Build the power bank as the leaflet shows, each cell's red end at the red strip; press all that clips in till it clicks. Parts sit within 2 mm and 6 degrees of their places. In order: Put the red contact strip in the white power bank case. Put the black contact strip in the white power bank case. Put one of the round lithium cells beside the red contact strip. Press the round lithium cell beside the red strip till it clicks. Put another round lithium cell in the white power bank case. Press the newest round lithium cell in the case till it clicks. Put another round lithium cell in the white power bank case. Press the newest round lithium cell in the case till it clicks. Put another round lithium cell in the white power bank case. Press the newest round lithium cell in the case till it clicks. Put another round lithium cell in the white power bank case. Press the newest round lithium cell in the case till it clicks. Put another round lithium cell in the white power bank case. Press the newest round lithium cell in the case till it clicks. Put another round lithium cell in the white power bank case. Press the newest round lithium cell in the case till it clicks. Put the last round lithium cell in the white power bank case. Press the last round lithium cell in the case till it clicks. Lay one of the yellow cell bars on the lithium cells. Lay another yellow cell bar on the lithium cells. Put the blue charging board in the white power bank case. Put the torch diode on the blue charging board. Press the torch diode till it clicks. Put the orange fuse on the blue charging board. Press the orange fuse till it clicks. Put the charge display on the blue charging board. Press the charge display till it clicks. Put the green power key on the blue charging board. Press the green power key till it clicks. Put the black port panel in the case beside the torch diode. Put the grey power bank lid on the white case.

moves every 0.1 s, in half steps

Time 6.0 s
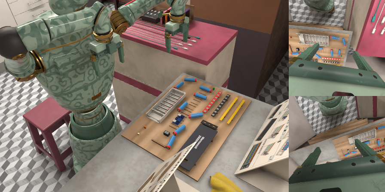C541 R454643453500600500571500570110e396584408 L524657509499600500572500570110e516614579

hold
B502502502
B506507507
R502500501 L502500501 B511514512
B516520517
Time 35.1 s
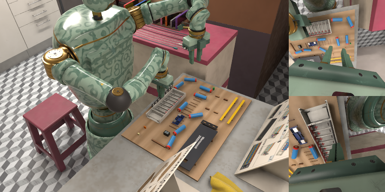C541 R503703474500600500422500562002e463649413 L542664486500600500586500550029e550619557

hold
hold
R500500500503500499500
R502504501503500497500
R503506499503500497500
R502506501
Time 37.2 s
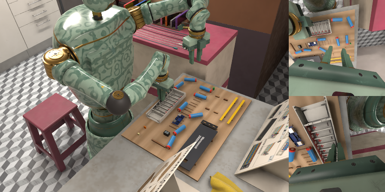C541 R503708474500600501422500562006e462653413 L542664486500600500586500550029e550619557

R497498501
R498486499
R500474500
R500470500
R497474501
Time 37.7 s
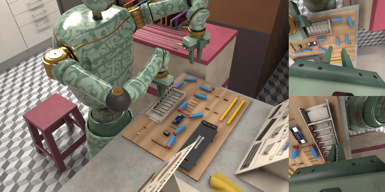C541 R503703474500600500422500562006e463649413 L542664486500600500586500550029e550619557

R497484501e500494500
R500494500
hold
hold
R509502511506500495507
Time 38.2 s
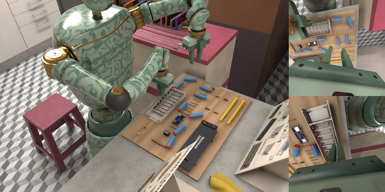C541 R503702474501600501422500562006e463649413 L542664486500600500586500550029e550619557

R518508523509500490500
R516520522509500490500
R512528516507500492500
R506522506504500495500
R501512503
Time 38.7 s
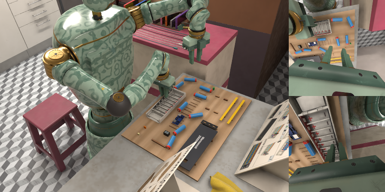C541 R507707478507599507422501562013e462656415 L542664486500600500586500550029e550619557

R497506501
hold
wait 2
R500498500500500500487
hold
hold
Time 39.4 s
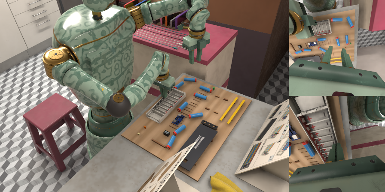C541 R507708478507599507422501562002e461657415 L542664486500600500586500550029e550619557

hold
hold
hold
R498498499497500501500
R498494499494500505500
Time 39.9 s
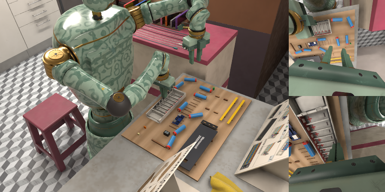C541 R506707478506600506422501562002e462656415 L542664486500600500586500550029e550619557

R500492500492500506500
R500492500492500506500
R498492499494500506500
R496496499
hold
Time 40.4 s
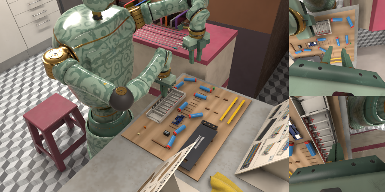C541 R506706478502600501422501562002e465652417 L542664486500600500586500550029e550619557

R498500499
R498502499
R497504501
R499506502498500499500
R499508502497500501500
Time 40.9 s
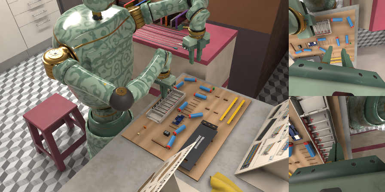C541 R506707478502600501422501562002e465653417 L542664486500600500586500550029e550619557

R500508500497500501500
hold
hold
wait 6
R497498501
hold
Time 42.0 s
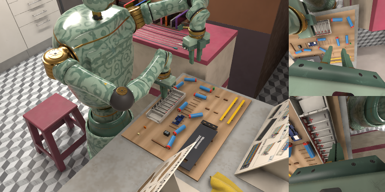C541 R506708478501600500422501562002e465653418 L542664486500600500586500550029e550619557

hold
R497500501
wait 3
R499500502500500500510
R499500502500500500506
hold
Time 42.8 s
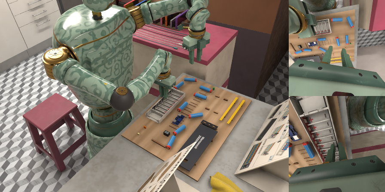C541 R506708479501600500422501562010e465653418 L542664486500600500586500550029e550619557

hold
R500492500
R498480499
R498472499
R498470499
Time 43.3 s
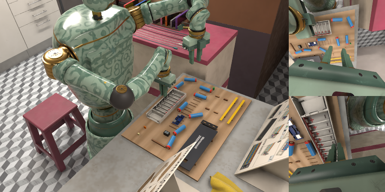C541 R506704478501600500422501562006e465650418 L542664486500600500586500550029e550619557

R500476500
hold
hold
hold
R501490490497492503540 L504490508
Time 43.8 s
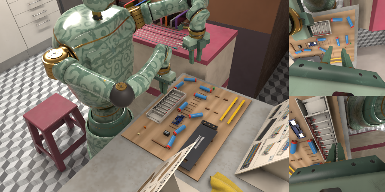C541 R506702478501600500422501562006e466648418 L542664486500600500586500550029e550619557

R504484474492480506540 L510480516
R511488445484458510540 L523458533
R517496413475436511529 L537436548
R523496396470424509500e488504484 L543426556
R526496391465418506500e484516478 L541430555
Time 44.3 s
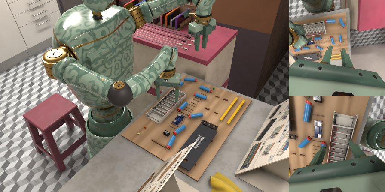C541 R510699460497598481402501520075e464645415 L550651496500600499586501550029e547613566

R531496390464416501500e474528469 L530450539
R533498391464416495500e460550460 L517472520
R535508396466420489500e443576456 L506488508
R534518408469428486500e431590461 L499496502
R523522436479448487500
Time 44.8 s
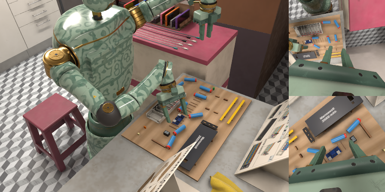C541 R519701431526587459416500446075e452661405 L554644502500600500587501550029e546611570

R512524464488470490500
R506514487494488494500
R503504499497496497500
R499500502
hold
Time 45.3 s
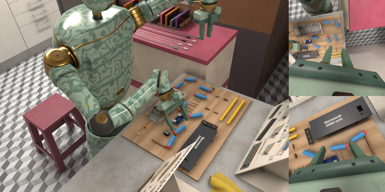C541 R520704426535584458424499435075e446667403 L555644502500600500586500550029e546611569

hold
hold
R496510501500502500500
R492520499502504501500
R494522498
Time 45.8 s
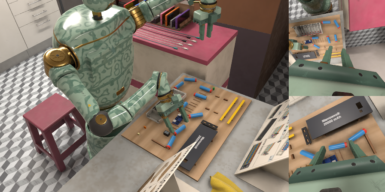C541 R519707426534584458423500436075e445668403 L555644502500600500586500550029e546611569

R498520499
R497514501
hold
hold
hold
R500498500498500499478
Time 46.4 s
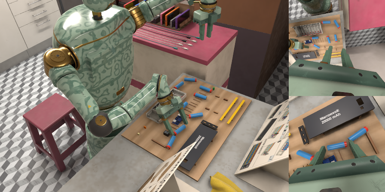C541 R519710426534584458423500437075e445670403 L555644502500600500586500550029e546611569

hold
R500498500500500500500
hold
hold
hold
R497486501
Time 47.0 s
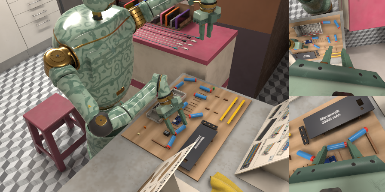C541 R519710426534584458423499437064e445670403 L555644502500600500586500550029e546611569

R497470501
R499452504500498500500
R501446511501492503500
R504462533506474506500
R506488559509456511500
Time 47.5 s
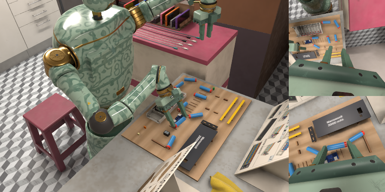C541 R520699430536586463429499429064e447664402 L555644502500600500586500550029e546611569

R511500579512438516500
R510502593512426521500
R509500597510422522500e527510534
R507500597507422525500e537506543
R506502594502422526500e545498550
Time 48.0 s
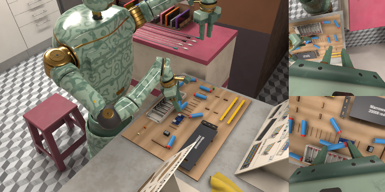C541 R523700454531595496490499400064e454666410 L554644502500600500586500550029e546610569

R506502594498422525500e550490560
R504500592495422523500e553484570
R504498587491422522500e553480578
R504500579488426519500e549480583
R505502571486434517500
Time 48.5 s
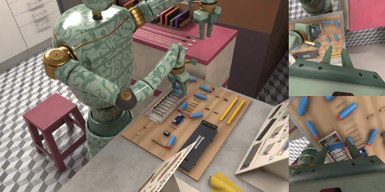C541 R524700479506600504561500421064e468661430 L555644502500600500586500550029e546610569

R504508547491456510500
R500514525494476505500
R499510510
R499502504500498500500
R500498500
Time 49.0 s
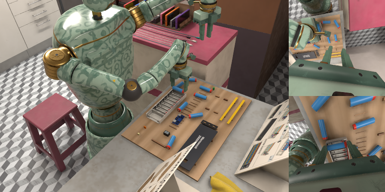C541 R525703486500600499578500437064e472660439 L555644502500600500586500550029e546611569

hold
hold
R496502499
R494508498
R494518498
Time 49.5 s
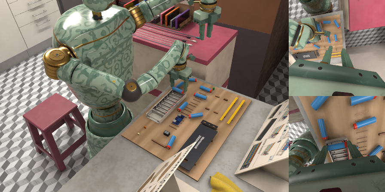C541 R524704486500600500578500437064e471661439 L555644502500600500586500550029e546611569

R498522499
R500518500
R500510500
R497504501
hold
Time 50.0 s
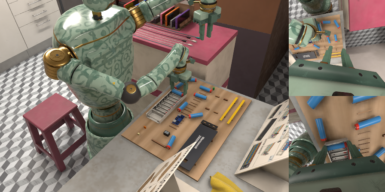C541 R524708486500600500578500437064e470664439 L555644502500600500586500550029e546611569

hold
hold
hold
R497500501
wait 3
R500498500500500500510
R500498500500500500505
hold
hold
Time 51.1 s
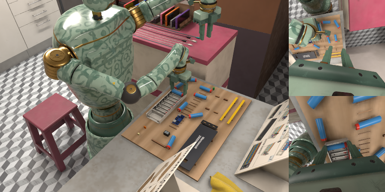C541 R524708486500600500578500437064e470664439 L555644502500600500586500550029e546611569

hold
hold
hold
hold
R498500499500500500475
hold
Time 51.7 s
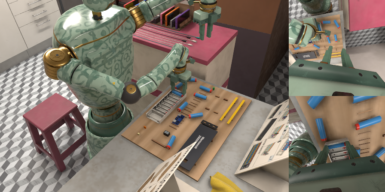C541 R524708486500600500578500437043e470664439 L555644502500600500586500550029e546611569

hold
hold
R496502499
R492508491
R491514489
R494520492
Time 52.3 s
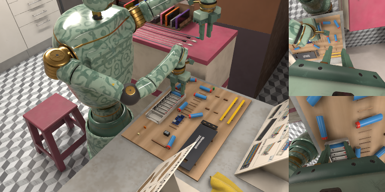C541 R523708485500600500578500437044e469665437 L554644502500600500586500550029e546610570

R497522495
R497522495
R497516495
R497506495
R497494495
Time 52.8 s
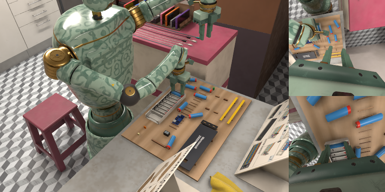C541 R523708485500600501578500437044e469665437 L554644502500600500586500550029e546611569

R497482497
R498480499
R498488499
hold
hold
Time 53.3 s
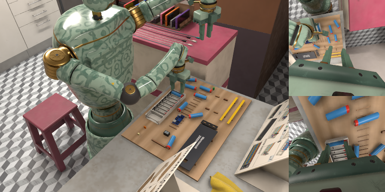C541 R522705484500600500578500437044e470663436 L555644502500600500586500550029e546611569

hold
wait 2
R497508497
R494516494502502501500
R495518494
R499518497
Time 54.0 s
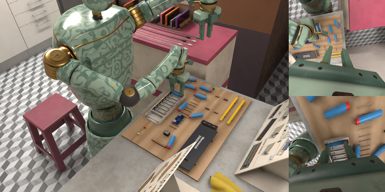C541 R522708483499600500577501436044e469665435 L555644502500600500586500550029e546611569

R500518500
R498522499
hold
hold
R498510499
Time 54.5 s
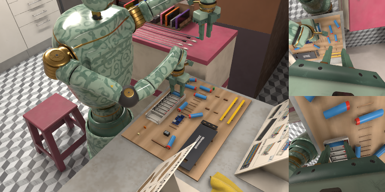C541 R522709483500600501577500436044e468666435 L554644502500600500586500550029e546611569

R498496499
R498484499
R497476501
R497482501
hold
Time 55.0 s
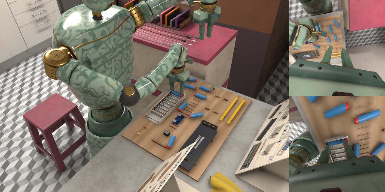C541 R522706483500600500577501436044e469663434 L554644502500600500586500550029e546610569

hold
hold
R492480493 L494494500500510500540
R482462484 L488490498500522500540
R462456463e485478447 L474492496501548498535
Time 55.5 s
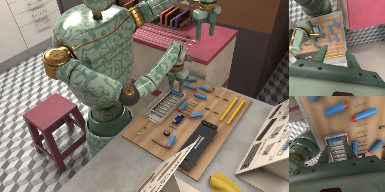C541 R521703482500600500577501436044e469660431 L554643502500600500589500545058e546610569

R443460442 L463498492501574498500e500496494
R431468428 L457504490502586501500e500496494
R426478422 L454512492502588501500e502502494
R424482421 L458536493500584500500
R422482423 L464564495500574500500
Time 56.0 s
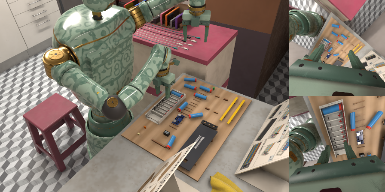C541 R504694465501600501577500436044e457655408 L543645500501600500597500474078e547612568

R424482421 L476580497499548502500
R424482421499500504500 L488588498499522502500
R424482423 L496590499
R424482423e409490444 L498590499500502500500
R424482421 L500590500
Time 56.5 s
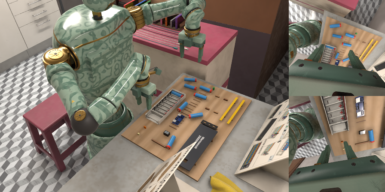C541 R482688441501600501577500436044e434651389 L539671499500600500584500446078e550629568

R426482424 L500590500
R430482429 L498590499
R438484436 L498588499
R458490455 L500588500
R476496476 L499584502e492558506
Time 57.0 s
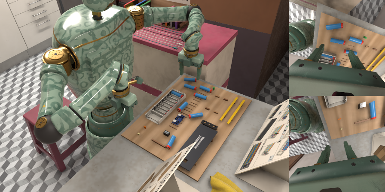C541 R465684423500600500577500436044e409648381 L539696499500600501584500445078e550644569

R490498491 L501560503
L500534500
L498516499
R498500499
hold
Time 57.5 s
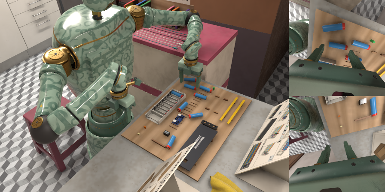C541 R463684421499600500577500436044e407648381 L539706499500600500584500445078e549651569

hold
L505506504498498499500
L509512505498496499500
L508516502
L502516501
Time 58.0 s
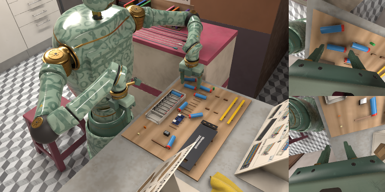C541 R463684421499600500577500436044e407648381 L540708499500600500585500447078e548652571

hold
hold
hold
hold
L500500500500500500475
hold
